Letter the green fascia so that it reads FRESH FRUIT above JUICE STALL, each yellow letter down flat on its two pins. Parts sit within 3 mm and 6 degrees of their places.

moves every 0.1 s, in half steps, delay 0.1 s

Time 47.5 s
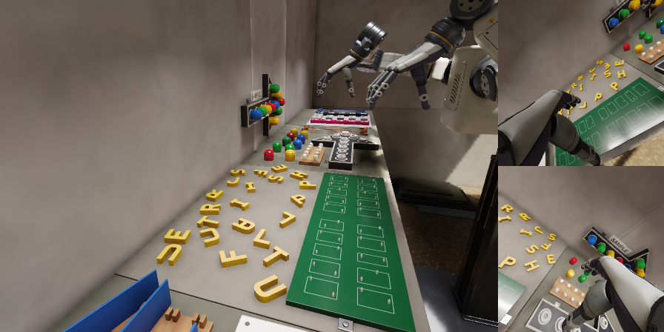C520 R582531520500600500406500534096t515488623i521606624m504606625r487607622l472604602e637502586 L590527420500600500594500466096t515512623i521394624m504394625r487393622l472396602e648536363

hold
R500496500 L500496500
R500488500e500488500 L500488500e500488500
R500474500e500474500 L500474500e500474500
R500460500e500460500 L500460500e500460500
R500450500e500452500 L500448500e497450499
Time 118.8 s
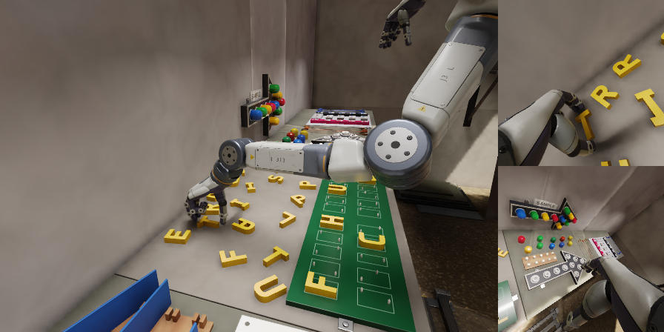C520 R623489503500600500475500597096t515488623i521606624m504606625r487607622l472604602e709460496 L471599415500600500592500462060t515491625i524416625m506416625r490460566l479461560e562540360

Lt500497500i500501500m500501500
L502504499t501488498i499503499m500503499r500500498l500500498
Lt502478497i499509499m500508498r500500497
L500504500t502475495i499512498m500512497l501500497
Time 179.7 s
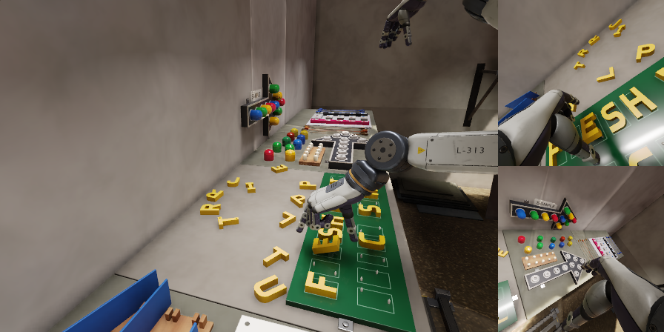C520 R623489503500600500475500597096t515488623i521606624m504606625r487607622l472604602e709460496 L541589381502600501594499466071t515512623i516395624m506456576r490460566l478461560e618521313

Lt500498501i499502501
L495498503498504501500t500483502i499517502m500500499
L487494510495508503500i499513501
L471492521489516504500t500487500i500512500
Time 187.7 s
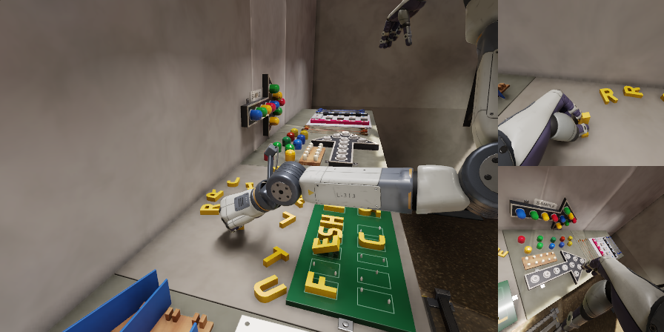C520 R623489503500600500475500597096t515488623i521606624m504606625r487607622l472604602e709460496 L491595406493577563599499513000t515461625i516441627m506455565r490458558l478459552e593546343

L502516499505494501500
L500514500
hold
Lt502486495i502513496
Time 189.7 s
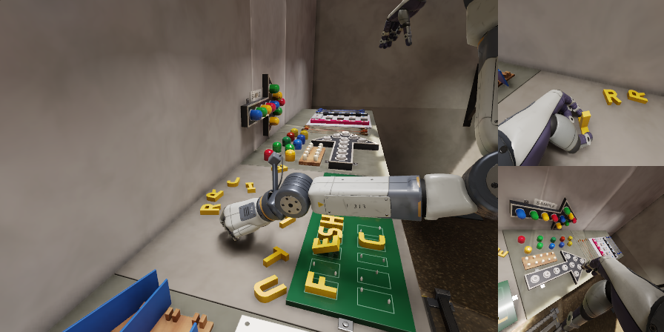C520 R623489503500600500475500597096t515488623i521606624m504606625r487607622l472604602e709460496 L491598406489575565599499517023t515479625i515427625m507456572r490460564l478461558e594547344

L500496507464500493500i500501500r500500502l501500502
L500496512443500489500t500499500
L498496513430500487500l500500501
L496496514426500487500e443506549
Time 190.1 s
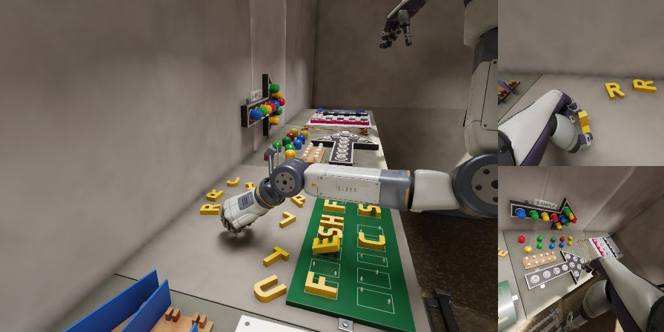C520 R623489503500600500475500597096t515488623i521606624m504606625r487607622l472604602e709460496 L491598407494592538599499517022t515479625i515427625m507457574r490460566l479461560e591551353

L495496512426500487500
L496498514425502485500
L496500514425502485500
L497502515423502486500
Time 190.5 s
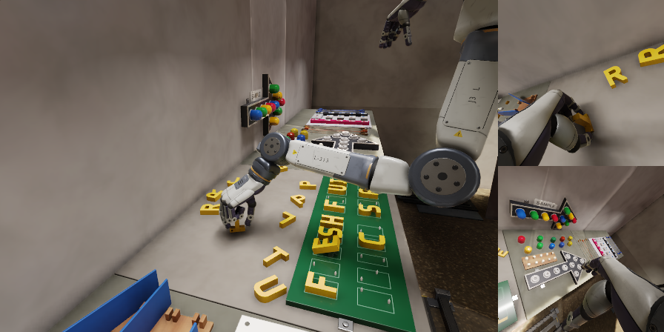C520 R623489502500600500475500597096t515488623i521606624m504606625r487607622l472604602e709460496 L491598407504599484599499517021t515479625i515427625m507457574r490460566l479461560e578550362

L497504515423500486500
L496506514426500487500
L497508511430500487500
L498508508437500487500
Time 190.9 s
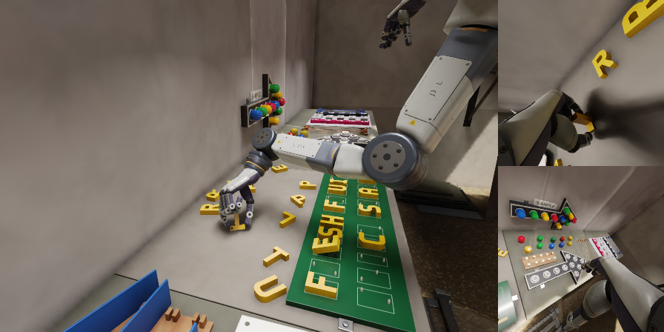C520 R623489503500600500475500597096t515488623i521606624m504606625r487607622l472604602e709460496 L490599408510583445599500517021t515479625i515427625m507457574r490460566l479461560e566547378

L500506507450500489500
L500504504469500495500
hold
hold
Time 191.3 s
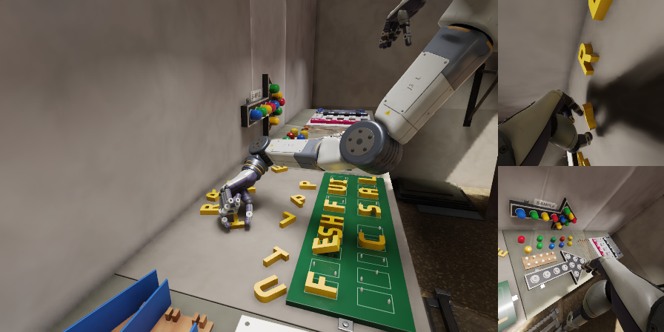C520 R623489503500600500475500597096t515488623i521606624m504606625r487607622l472604602e709460496 L490599408513566426599500517021t515479625i515427625m507457574r490460566l479461560e562544388

hold
L500500500
hold
L499494503
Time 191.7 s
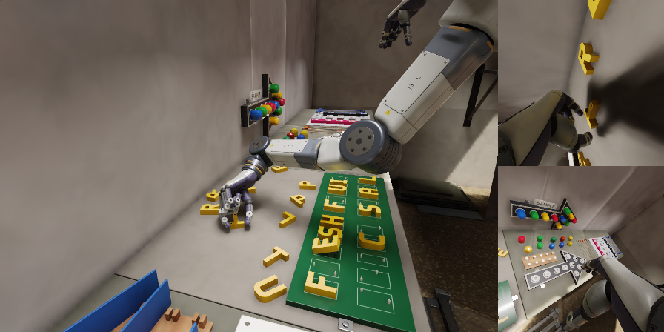C520 R623489503500600500475500597096t515488623i521606624m504606625r487607622l472604602e709460496 L490599408513567427599500517021t515479625i515427625m507457574r490460566l479461560e562544388

L500486507
L496484525
L491492549500502500500
L490504554500504500500
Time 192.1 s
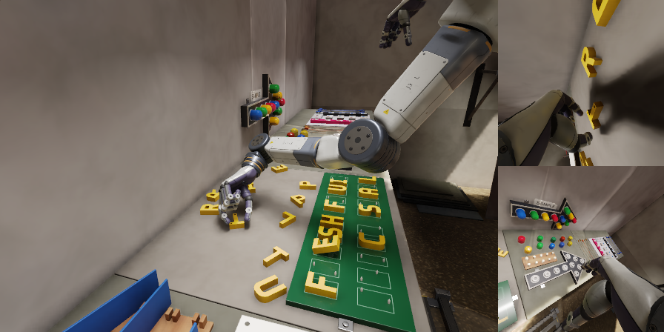C520 R623489502500600500475500597096t515488623i521606624m504606625r487607622l472604602e709460496 L490596414513567427599499517021t515479625i515427625m507457574r490460566l479461560e561543392

L492516542
L496522521
L500524507
L500518500
